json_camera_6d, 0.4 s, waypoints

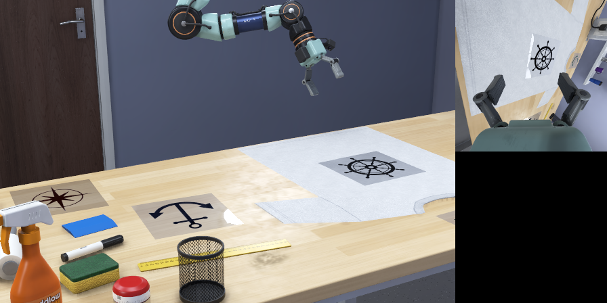R 283 -184 2036, 42 89 -16, 55 -39 -74, 96. Base. Camera 1503, -2 -95 -31
{"arm": {"position": [0.283, -0.184, 2.036], "rotation": [0.723, -0.231, 0.652, 0.545, -0.389, -0.742], "gripper": 0.096}, "base": [0.000, 0.000, 0.000]}

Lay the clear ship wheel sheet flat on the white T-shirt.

{"done": true}
